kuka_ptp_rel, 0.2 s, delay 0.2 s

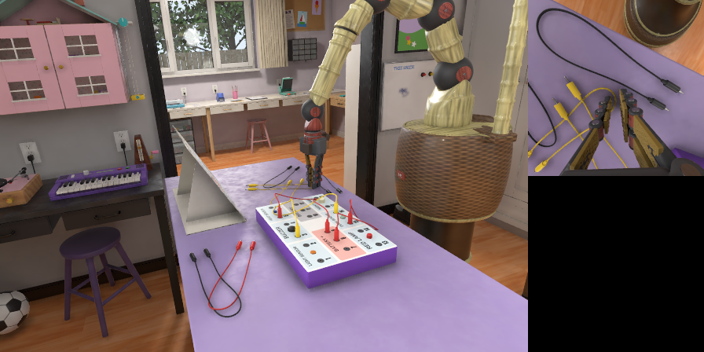R joints -1 24 40 91 0 25 -39, 560 7 24, 0 0 -100, -64 77 0, 14. Torso joints 262. Base. Camera 847 1168 490, -8 -94 -34, -99 11 -6

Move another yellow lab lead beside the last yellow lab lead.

PTP_REL {A1 0.15, A2 0.31, A3 -0.01, A4 -0.25, A5 0.22, A6 0.01, A7 -0.35}
GRIP(0.4)
